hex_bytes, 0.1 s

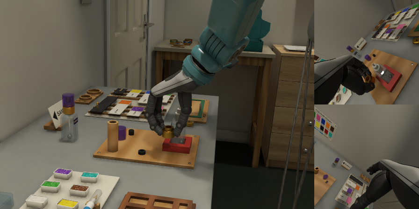R 31 -29 888, 0 100 0, -95 0 31, 96, tips 15 -12 123, 21 106 124, 4 106 125. L 34 265 690, 0 100 0, 91 0 -41, 19, tips 15 -29 124, 23 -63 125, 7 -63 125. Camera 332, 1 29 96, 100 -4 0

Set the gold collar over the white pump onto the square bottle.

8018018008008008000008008008008008008008008008008248047318018036D5F54800800800800800800800800800
